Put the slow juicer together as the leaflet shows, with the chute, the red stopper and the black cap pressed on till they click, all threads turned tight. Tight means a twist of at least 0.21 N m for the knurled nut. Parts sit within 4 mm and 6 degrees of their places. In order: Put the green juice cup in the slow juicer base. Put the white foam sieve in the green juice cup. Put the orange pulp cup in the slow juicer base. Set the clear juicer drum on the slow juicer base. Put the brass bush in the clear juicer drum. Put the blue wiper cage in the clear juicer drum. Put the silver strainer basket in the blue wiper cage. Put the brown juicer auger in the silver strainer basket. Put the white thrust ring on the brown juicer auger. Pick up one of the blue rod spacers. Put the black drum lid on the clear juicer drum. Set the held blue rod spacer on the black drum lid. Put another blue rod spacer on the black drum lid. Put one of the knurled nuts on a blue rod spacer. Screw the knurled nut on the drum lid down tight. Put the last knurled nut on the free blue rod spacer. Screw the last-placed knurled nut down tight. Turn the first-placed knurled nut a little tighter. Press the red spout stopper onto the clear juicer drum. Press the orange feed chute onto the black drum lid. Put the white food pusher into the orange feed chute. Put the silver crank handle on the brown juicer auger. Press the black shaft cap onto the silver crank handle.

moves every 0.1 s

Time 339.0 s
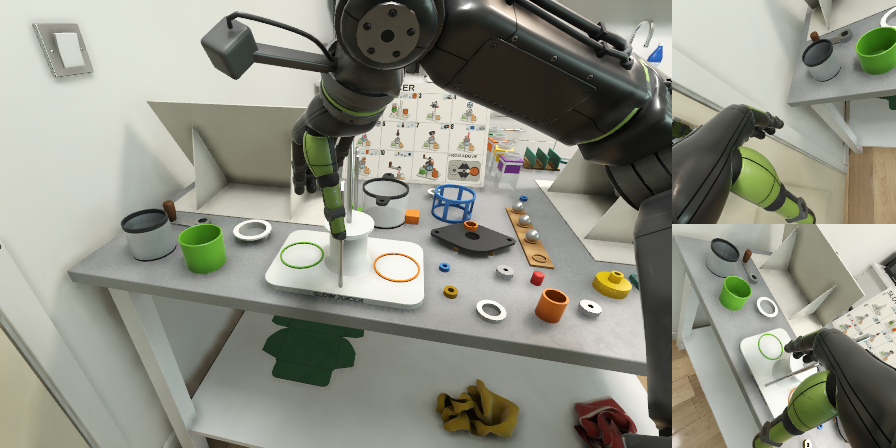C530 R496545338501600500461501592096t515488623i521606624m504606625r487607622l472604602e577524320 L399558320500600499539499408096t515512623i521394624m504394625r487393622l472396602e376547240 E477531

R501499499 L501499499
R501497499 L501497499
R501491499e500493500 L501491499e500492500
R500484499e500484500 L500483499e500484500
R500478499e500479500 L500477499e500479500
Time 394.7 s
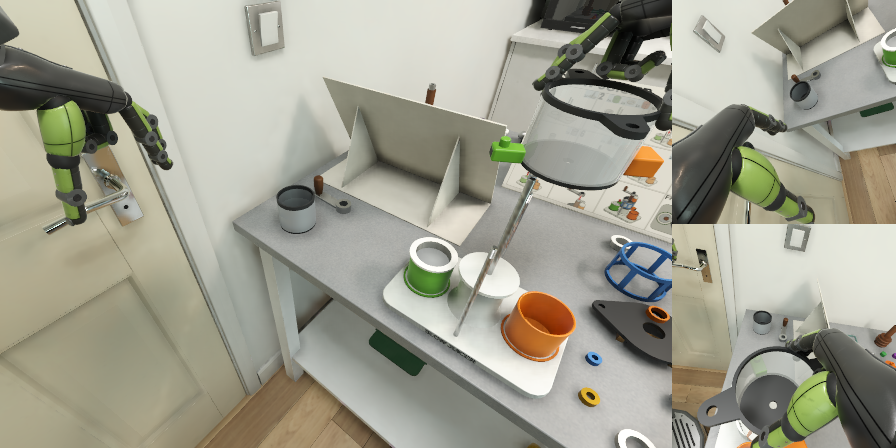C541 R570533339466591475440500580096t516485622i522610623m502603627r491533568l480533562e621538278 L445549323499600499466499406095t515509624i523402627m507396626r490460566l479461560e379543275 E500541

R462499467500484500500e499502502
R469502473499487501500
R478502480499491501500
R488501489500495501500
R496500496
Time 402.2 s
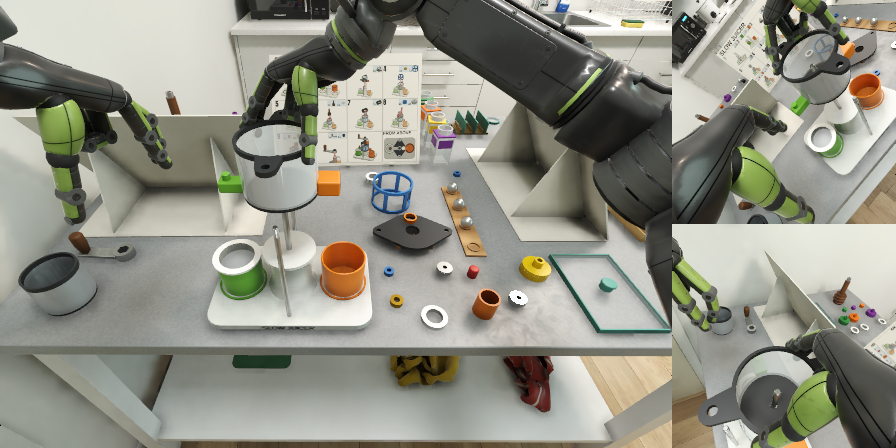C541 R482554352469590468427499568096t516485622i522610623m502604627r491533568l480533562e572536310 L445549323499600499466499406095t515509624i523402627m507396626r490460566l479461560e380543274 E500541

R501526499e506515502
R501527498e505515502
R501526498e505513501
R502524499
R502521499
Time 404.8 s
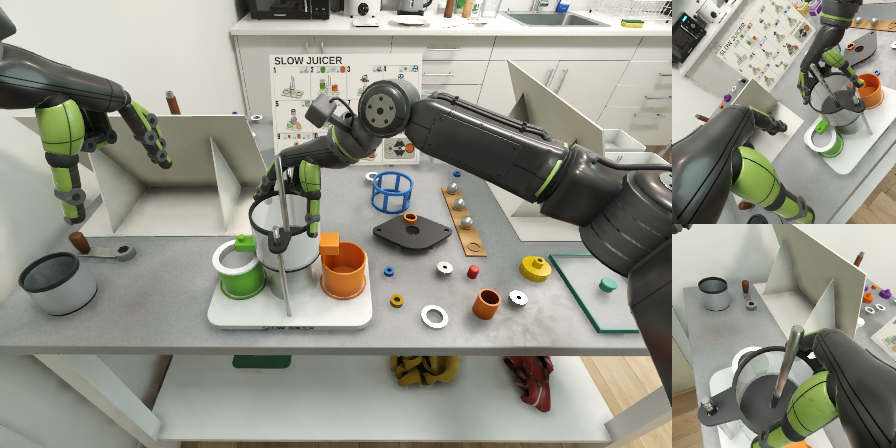C541 R482583352469590468427499568096t516485622i522610623m502604627r491533568l480533562e578553311 L445549323499600499466499406095t515509624i523402627m507396626r490460566l479461560e380543274 E500541

Rt507483491i501510495m500517495
Rt511482490i501509496m500517495
Rt503490494m500510497
Rt497498499i499500500m501501500
Rt495504503i500498501m502497501
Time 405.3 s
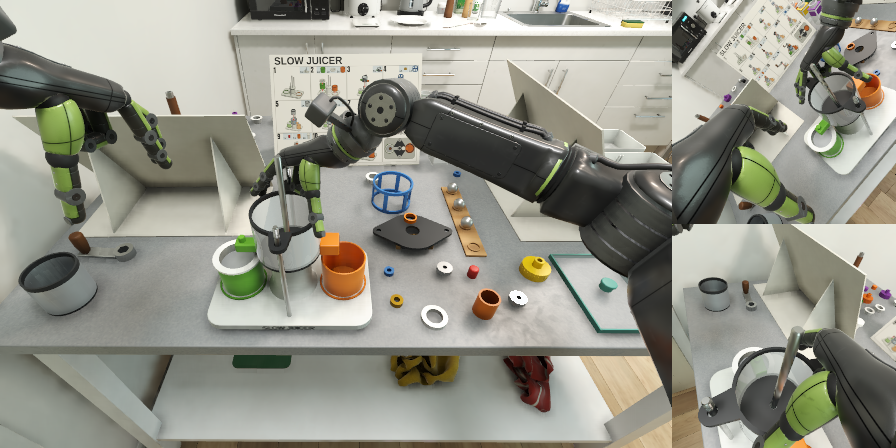C541 R482583352469590468427499568096t522467613i523619618m502622622r491533568l480533562e578552311 L445549323499600499466499406095t515509624i523402627m507396626r490460566l479461560e380543275 E500541

Rt497505503
Rt498504503m501498501
hold
hold
R501491498
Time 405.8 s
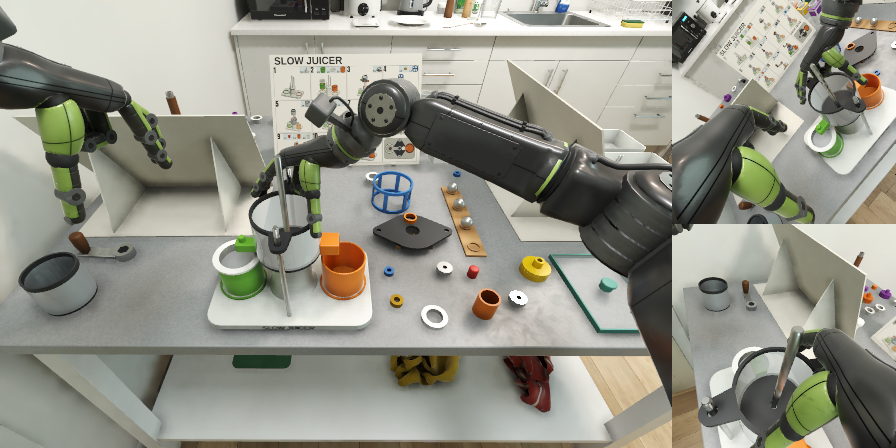C541 R482583352469590468427499568096t519476618i523616619m504619623r491533568l480533562e578552311 L445549323499600499466499406095t515509624i523402627m507396626r490460566l479461560e380543275 E500541

R501483498t500498499
R501480499
R501484499
R501491499
R502496499
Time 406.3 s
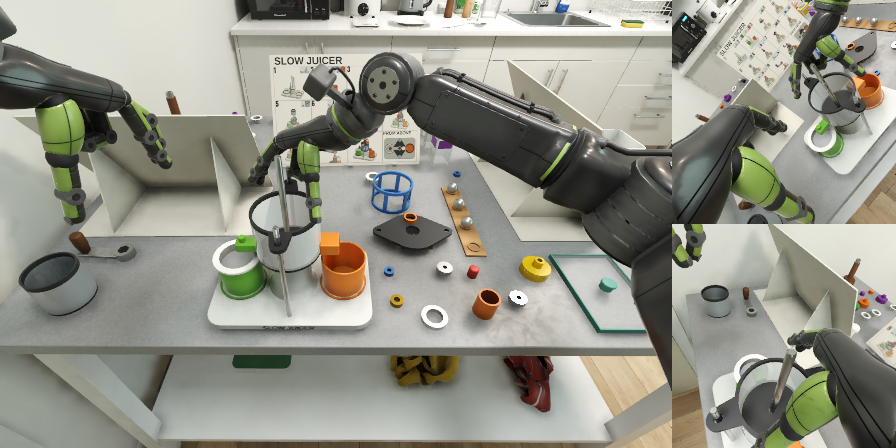C541 R482576352469590468427499568096t519475618i523616619m504619623r491533568l480533562e577549311 L445549323499600499466499406095t515509624i523402627m507396626r490460566l479461560e380543275 E500541

hold
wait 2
Rt500501500i499498501m500492502
Rt499504502i496495502m500463500r500501500l501501500
Rt497510504i494492503m501438480r500503499l500502499
Rt496511505i494492503m502439457r499506499
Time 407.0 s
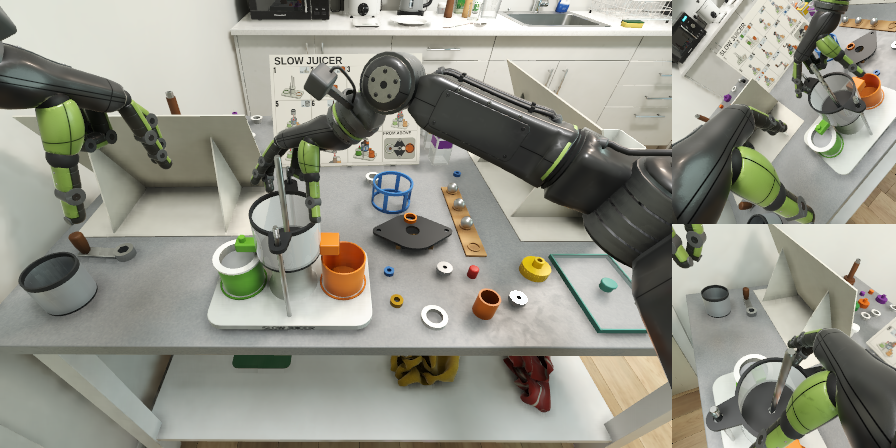C541 R482576352469590468427499568096t518479620i519611621m504579621r491534567l480534562e577549311 L445549323499600499466499406095t515509624i523402627m507396626r490460566l479461560e380543275 E500541

Rt497508503m502465458r499504500l499503498
Ri498497501l500502499
Rt500502501m500497492r500502500l500502500
Rm500499494
Rm500500495l500501500
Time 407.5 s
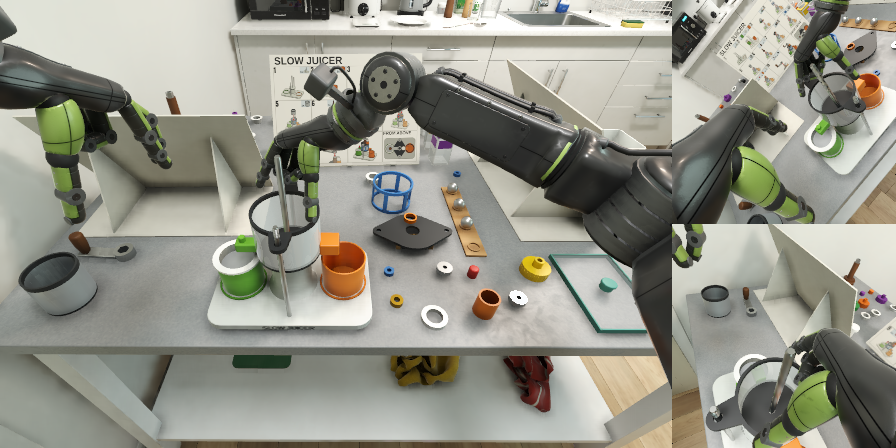C541 R482576352469590468427499568071t515488623i515606624m506543578r490539567l479538560e577549311 L445549323499600499466499406095t515509624i523402627m507396626r490460566l479461560e380543275 E500541

Rr500501499l500501500
R501492499t500510502i500483502l500501499e500493499
R501477499t500516502i500482502
R501461499t500515501i500485501
R501450498t500510500i500489500
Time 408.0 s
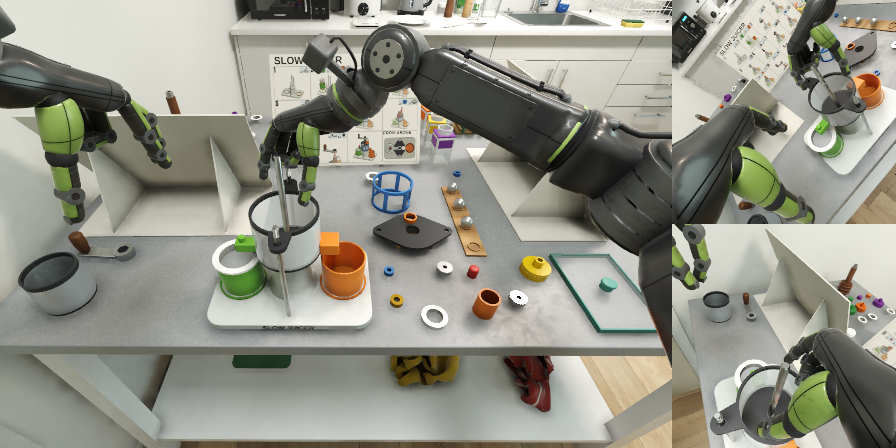C541 R482567352469590468427499568048t515502625i515588626m506544575r490540566l479539560e576544311 L445548323499600499466499406095t515509624i523402627m507396626r490460566l479461560e380543274 E500541

R508448497500502500500t500509499i500489500
R521451494500507499500t500511500i500489500e511472491
R536461492501511499500t500511500i500495500e528475486
R548476489501515499500t500505500e542485481
R555490488500517499500t500507499i501490498m500500499r500500499l500500499e549494476
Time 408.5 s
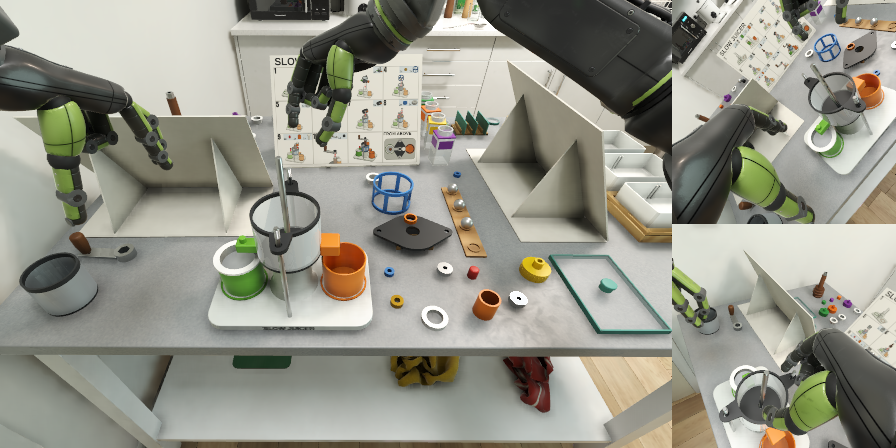C541 R495545350466590474439499579028t515516625i515576626m506543574r490540566l479539560e586532305 L445549323499600499466499406095t515509624i523402627m507396626r490460566l479461560e380543275 E500541

R557497488500518499500t500501500i500497500m500500499r499500500l500501500e548497473
R555501488501518498500i500499500m500501500l500500501
R554506487500517498500t501514497i501488497m500500499r500500499l500500499
R548517489500515498500t500502500i500501500m500500501r501500500l501500500
R537533492500512498500
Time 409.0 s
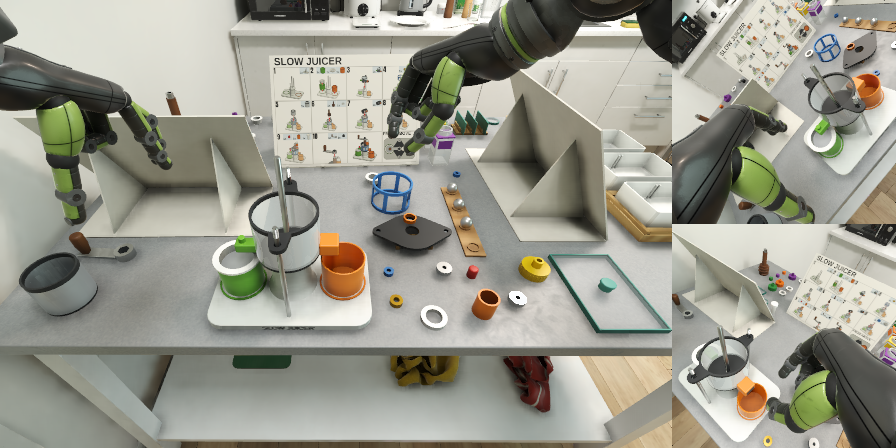C541 R524548344461591487467500595013t516526623i516565624m506543573r490540565l479539559e611534289 L445549323499600499466499406095t515509624i523402627m507396626r490460566l479461560e380543275 E500541

R523546495500507499500r500500501l500500501e522519482
R510552497e515520488
R502555498
R499555499
R499555499
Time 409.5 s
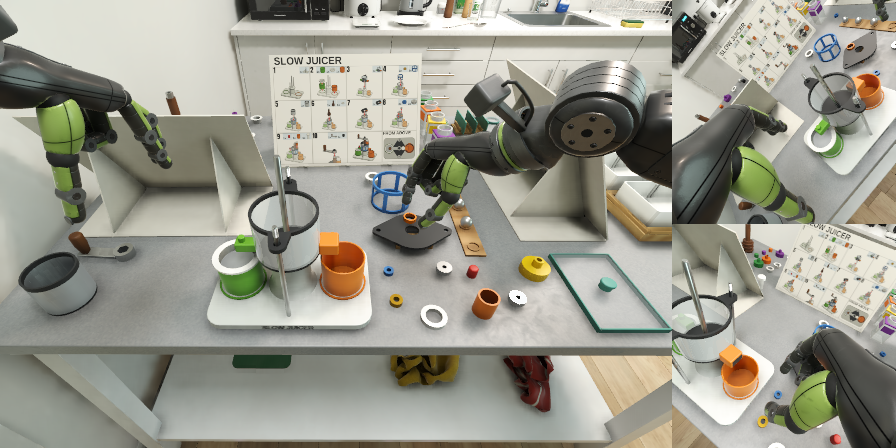C541 R530576343462592489473500596023t515520624i515573625m506544574r490540566l478539560e619545283 L445549323499600499466499406095t515509624i523402627m507396626r490460566l479461560e380543275 E500541

R500555498
R501554499e502520499
R501553499e501517500
R500548499
R500538499
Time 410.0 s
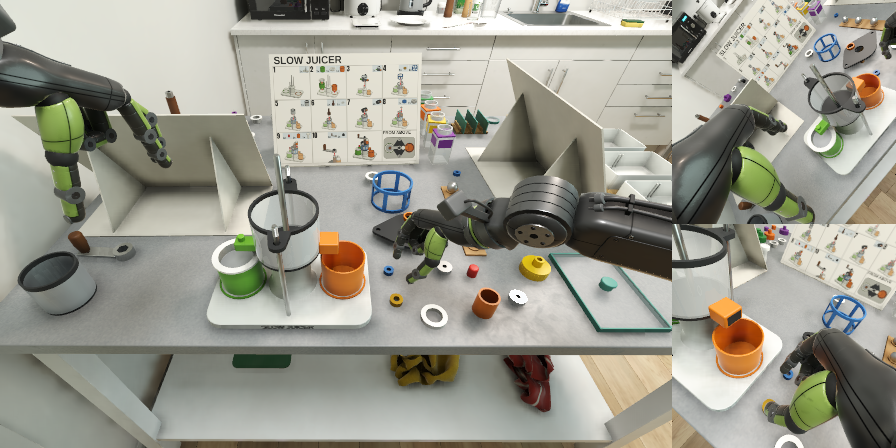C541 R530605343462592489473500596023t515520624i515573625m506544574r490540566l478539560e620556283 L445548323499600499466499406095t515509624i523402627m507396626r490460566l479461560e380543275 E500541

R500523499
R501510499
R500501499
hold
hold
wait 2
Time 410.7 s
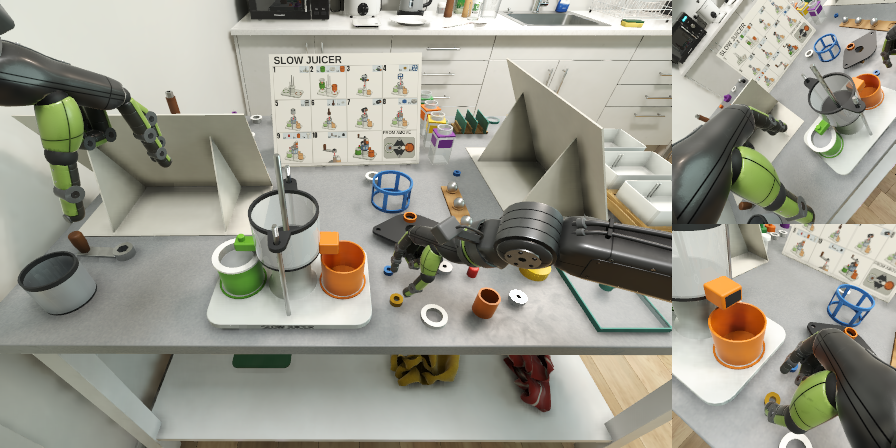C541 R530612343462592489473500596023t515520624i515573625m506544574r490540566l478539560e619559283 L445548323499600499466499406095t515509624i523402627m507396626r490460566l479461560e380543275 E500541

hold
R500499500
hold
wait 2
R500508499
R500517499
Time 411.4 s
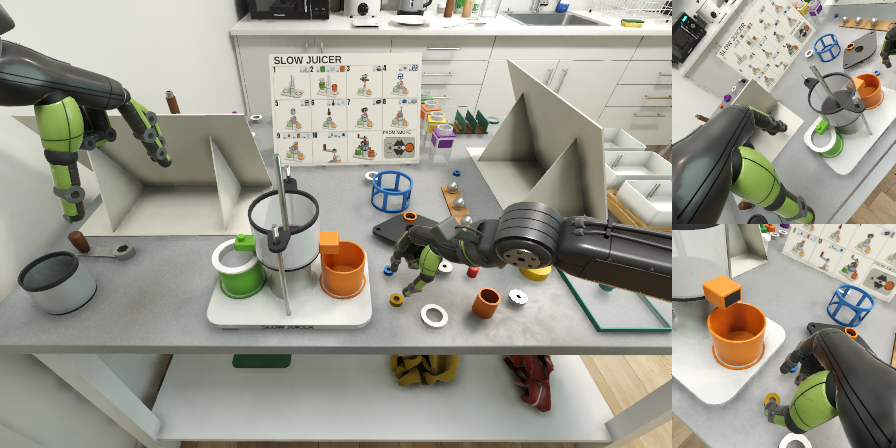C541 R530613343462592489473500596023t515520624i515573625m506544574r490540566l478539560e619559283 L445548323499600499466499406095t515509624i523402627m507396626r490460566l479461560e380543275 E500541

R500521499
R500521499
R500520499
R500518499500501500500
R501510499
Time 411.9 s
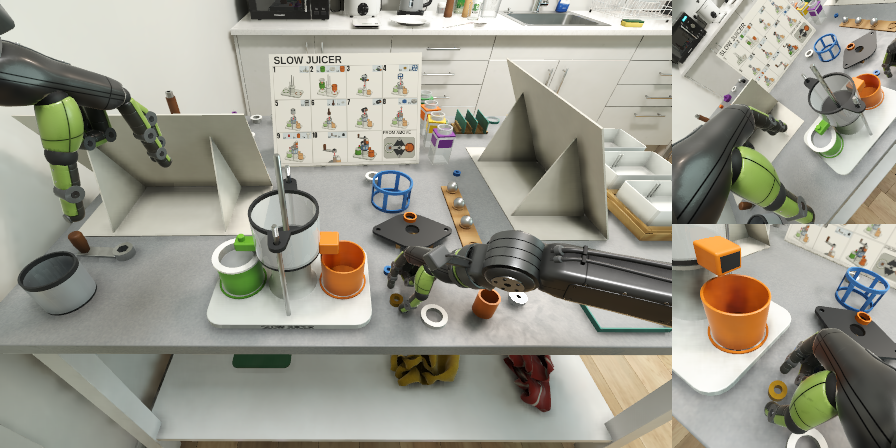C541 R530624343462592489473500596023t515520624i515573625m506544574r490540566l478539560e618565284 L445548323499600499466499406095t515509624i523402627m507396626r490460566l479461560e380543275 E500541

R501503499
hold
Rt499500500
hold
Rt499500500
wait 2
Rt499505500i500496500
hold
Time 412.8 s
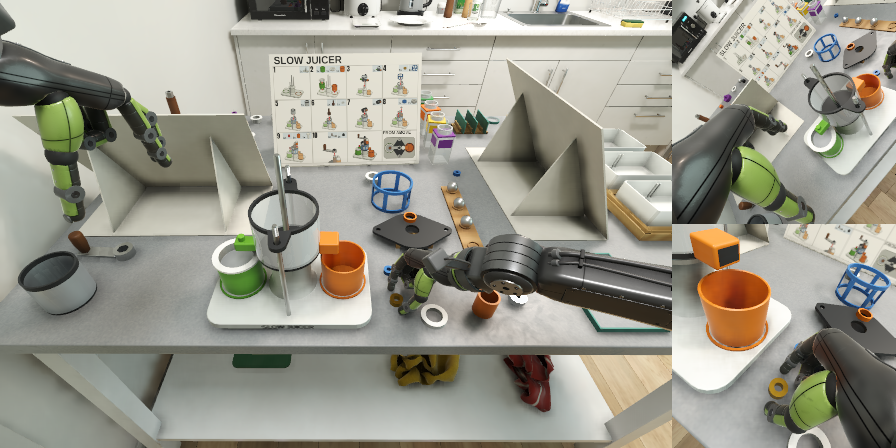C541 R530625343462592489474500596022t516521625i515571625m506544574r490540566l478539560e618565284 L445548323499600499466499406095t515509624i523402627m507396626r490460566l479461560e380543275 E500541

Ri499495500
Rt499506500i499495500
Ri500495500
Rt499506500i500494500
Rt499507499i501494500
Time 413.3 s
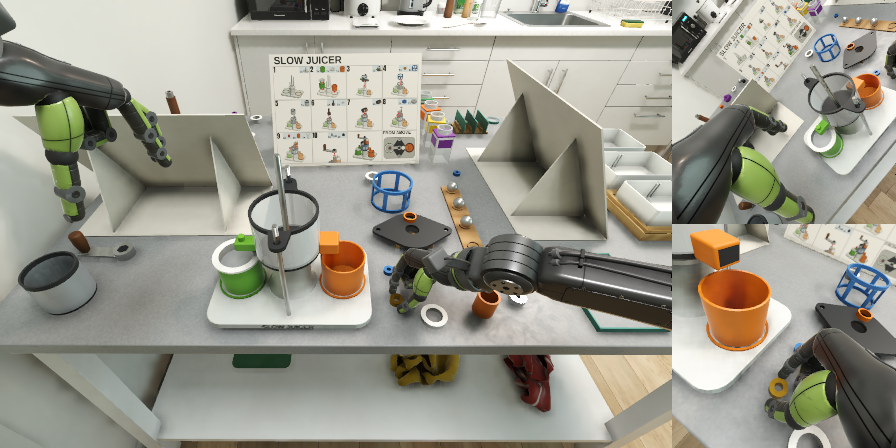C541 R530625343462592489474501596014t516524625i515564626m506543574r490540566l478539560e618565284 L445548323499600499466499406095t515509624i523402627m507396626r490460566l479461560e380543275 E500541

Rt499508499i500495500
Rt499507499i501494500
Rt499503499i500497499
Rt499507498i501494498m500500498r500500498l501500498
Rt499508498i501493497m500500497r500500497
Rt499509498i501492498m500500497r500500497l501500497
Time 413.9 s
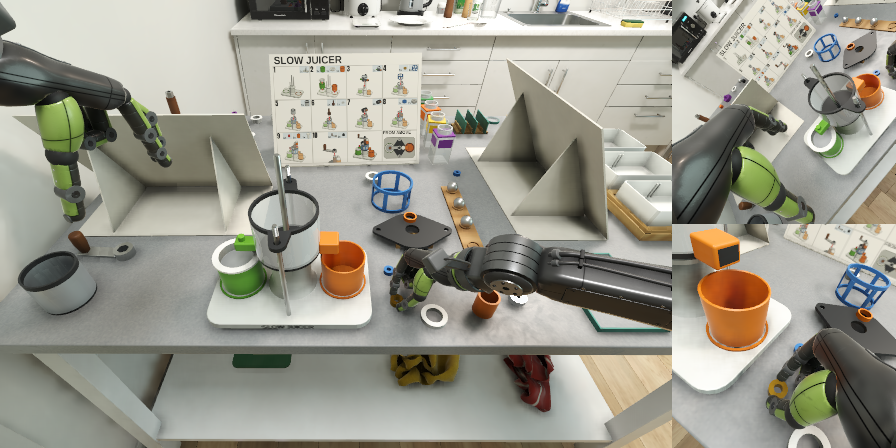C541 R530625343462592489474500596010t516527624i516560625m506544573r490540564l479539558e618565284 L445548323499600499466499406095t515509624i523402627m507396626r490460566l479461560e380543275 E500541

Ri501493498m500500497r500500497
Rm500500497r500500497l500500497
hold
Rt500509498m500500497r500500497l500500498
R500493499
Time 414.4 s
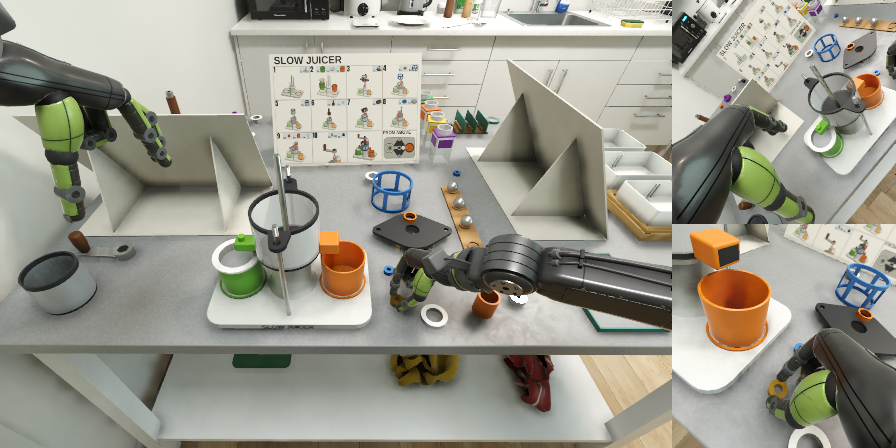C541 R530625343462592489474501596009t516527624i516560625m506544568r490540560l479539554e618565284 L445548323499600499466499406095t515509624i523402627m507396626r490460566l479461560e380543275 E500541

R500480499m500500497r500501498l500501498e501489500
R500464499t500507498i501494498m500500497e503482499
R500453499t500505499i501496499m500500499r499502500e503478499
R499449499l500500501e502477500
R495447500m500500502r500501501
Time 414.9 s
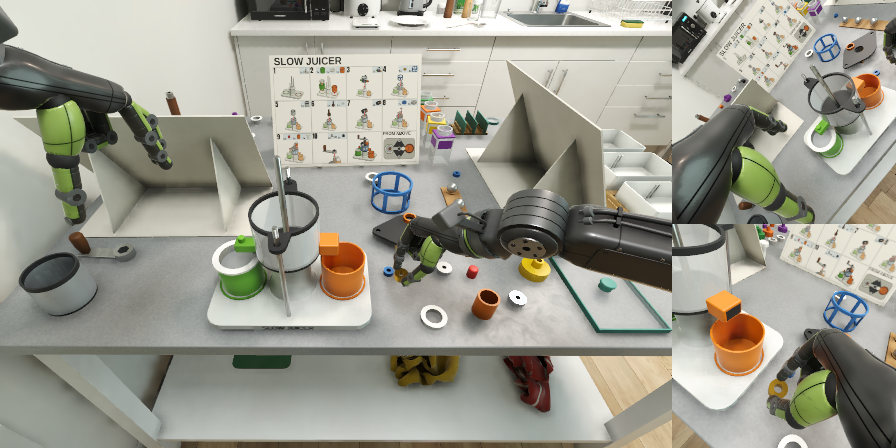C541 R529604343462592490474500597010t516528624i516561626m506544566r490542559l478540553e619557283 L445549323499600499466499406095t515509624i523402627m507396626r490460566l479461560e380543275 E500541

R490449501500499500500r500500501
R484450503
R479452504500498500500
R474455504
R472456505500498500500e476475520
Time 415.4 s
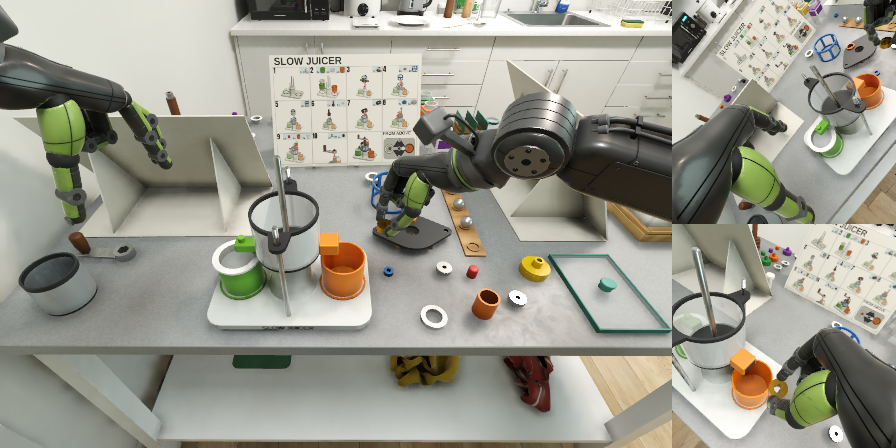C541 R518579345462592489472500596010t515528624i516561626m507544567r490541560l478540554e613546290 L445549323499600499466499406095t515509624i523402627m507396626r490460566l479461560e380543275 E500541

R471457505
R471457505500498500500
R471457505
R469459506500498500500t501505499r500500501l501500501
R466463506
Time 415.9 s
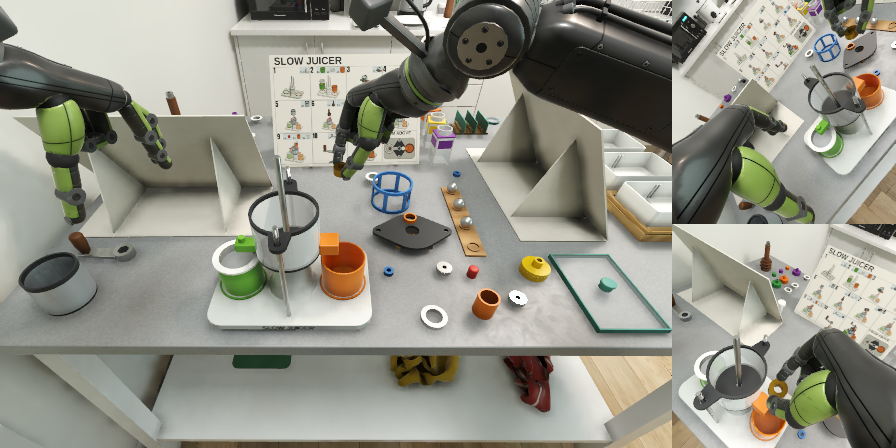C541 R504558349462592487469501595010t516528624i516561626m507544567r490541560l478540554e597534300 L445549323499600499466499406095t515509624i523402627m507396626r490460566l479461560e380543275 E500541

R462473507500498500500
R458487508501497501500e460488515
R460498507501498501500
R469503505501499500500
R482503503
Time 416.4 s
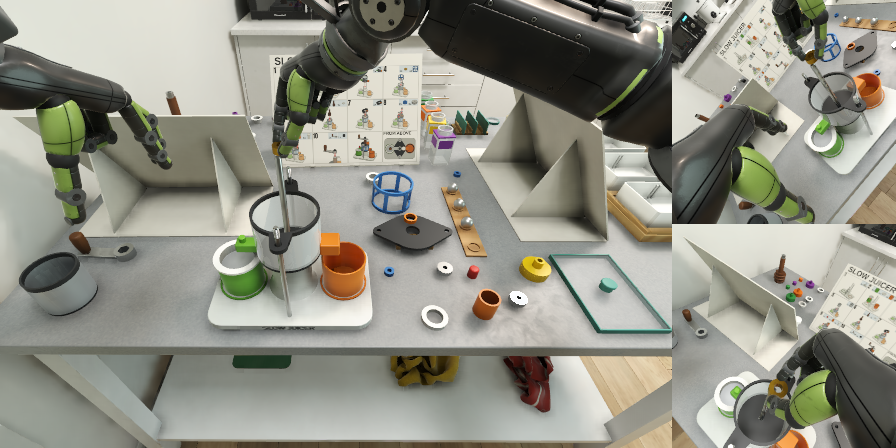C541 R483552352463592486465501594010t516528624i516561626m507544567r490541561l479540555e578528306 L445549323499600499466499406095t515509624i523402627m507396626r490460566l479461560e380543274 E500541

R494500501
R501499499500500501500
hold
R501499499
R500499499501500500500
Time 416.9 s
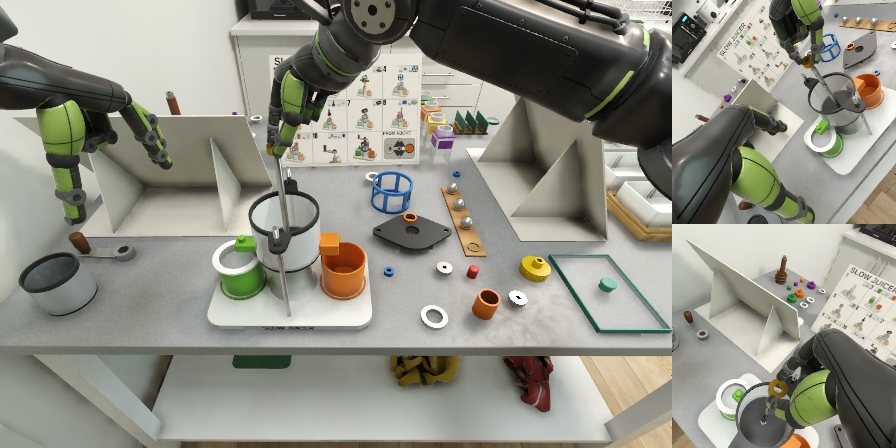C541 R481553353463592486465500594010t516528624i516561626m507544567r490541561l479540555e576529307 L445549323499600499466499406095t515509624i523402627m507396626r490460566l479461560e380543275 E500541

R501501498
R502502497501500499500
R502503498501500499500
R502504499
R502505499
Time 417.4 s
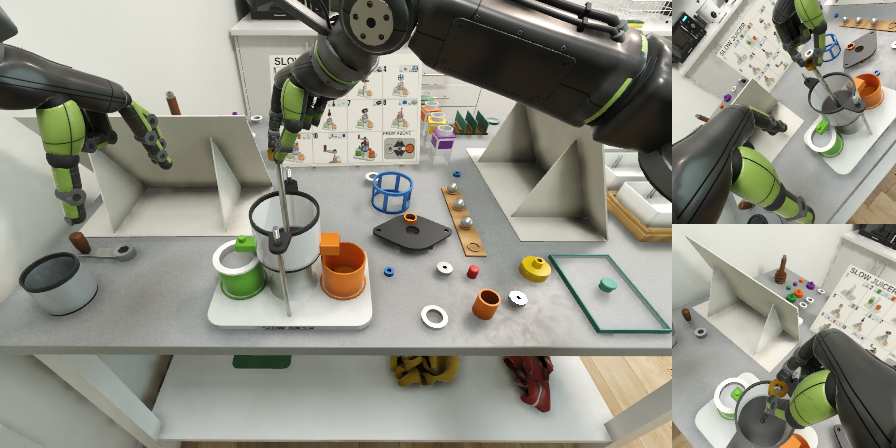C541 R482555353464592487465499594010t516528624i516561626m507544567r490541561l479540555e577529307 L445549323499600499466499406095t515509624i523402627m507396626r490460566l479461560e380543275 E500541

R501505499
R501505499
R501503499
hold
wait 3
R502499498
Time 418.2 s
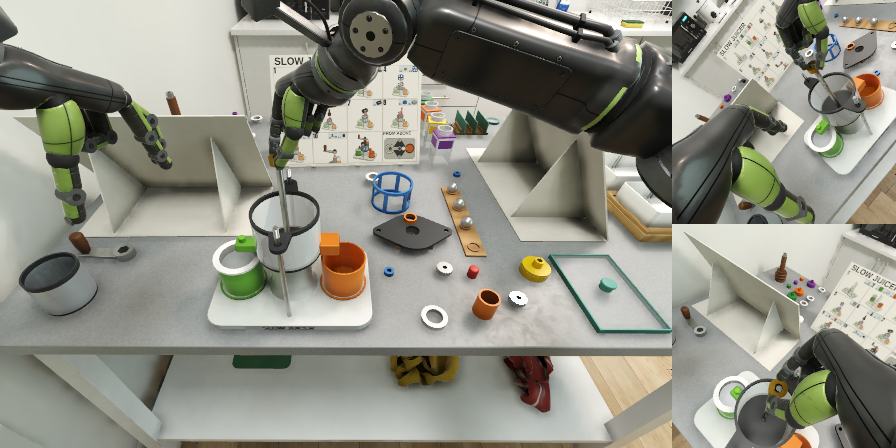C541 R481557353464592487465499594010t516528624i516561626m507544567r490541561l479540555e577530307 L445549323499600499466499406095t515509624i523402627m507396626r490460566l479461560e380543275 E500541

hold
hold
hold
R501509499
R501519499501500501500
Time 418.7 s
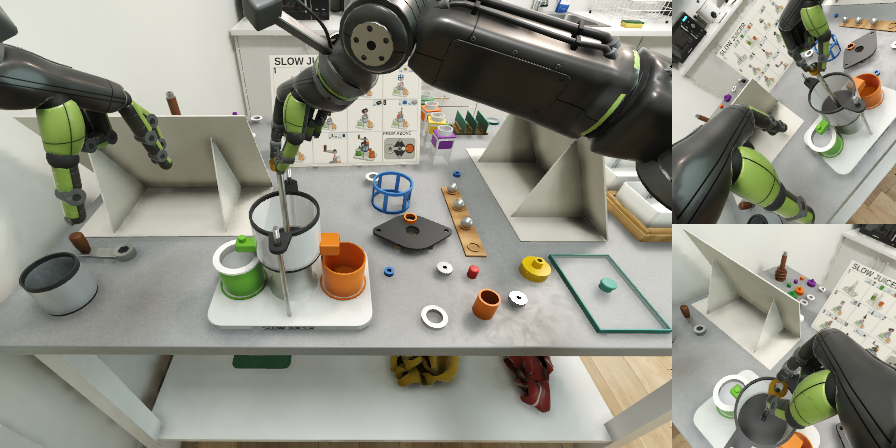C541 R482560353464592487465499594010t516528624i516561626m507544567r490541561l479540555e578531308 L445549323499600499466499406095t515509624i523402627m507396626r490460566l479461560e380543275 E500541

R501524499
R501524499e504509501
R501524499
R502523499
R502523499
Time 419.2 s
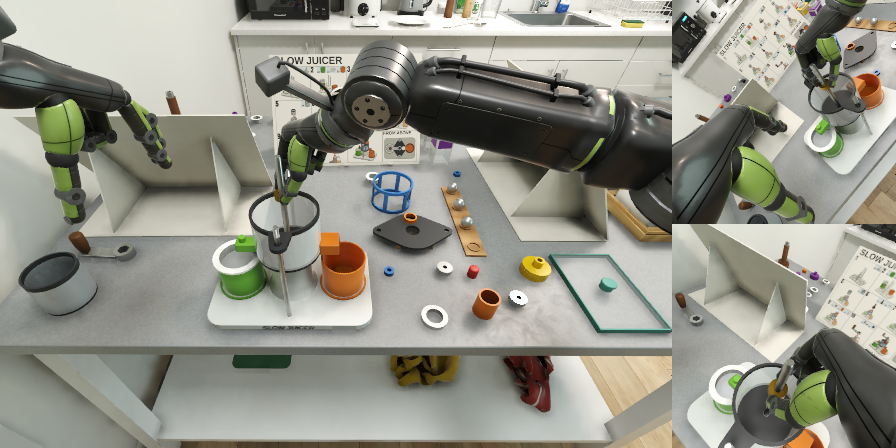C541 R482572353463592488465498593010t516528624i516561626m507544567r490541561l479540555e580537308 L445549323499600499466499406095t515509624i523402627m507396626r490460566l479461560e380543275 E500541

R501523499
R501521499
R501518498
R501512499
R501507499
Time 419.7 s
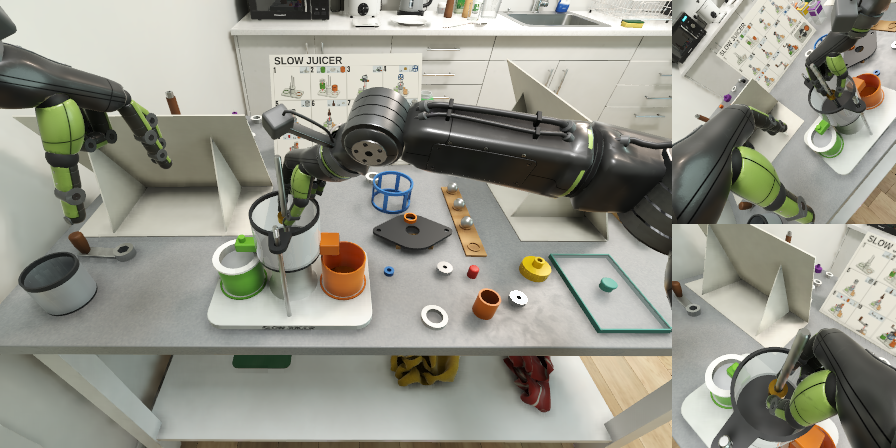C541 R482583352463592488464498593010t516528624i516561626m507544567r490541561l479540555e581543309 L445549323499600499466499406095t515509624i523402627m507396626r490460566l479461560e380543275 E500541

R501502499
hold
hold
Rt501503499i500497499
Rt499500500i500499500
Rt500498500i500502500
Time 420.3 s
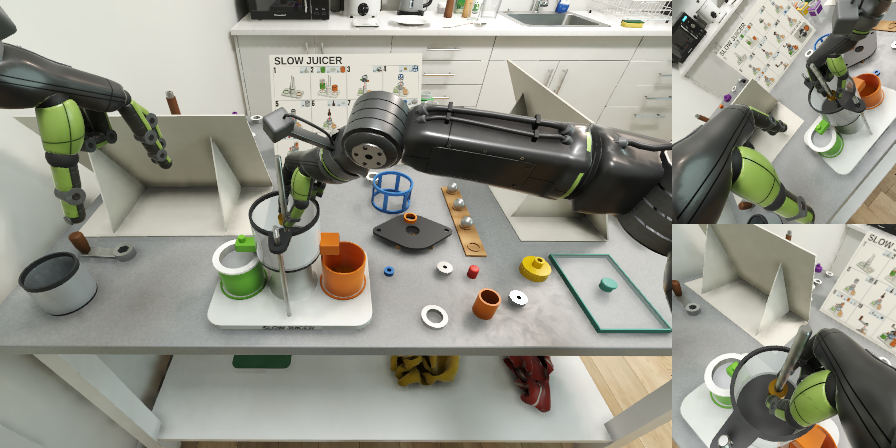C541 R482584352463592488464498593010t516527624i516561626m507544567r490541561l479540555e581543309 L445549323499600499466499406095t515509624i523402627m507396626r490460566l479461560e380543275 E500541

Rt500496500i500504500
R501499499t500490500i500513500m500500502r500500501l500500501
Rt499494500i499511500r500499503l500500502
Rt499497500m500500502
Rt500501500m500500505r500499503l500500502
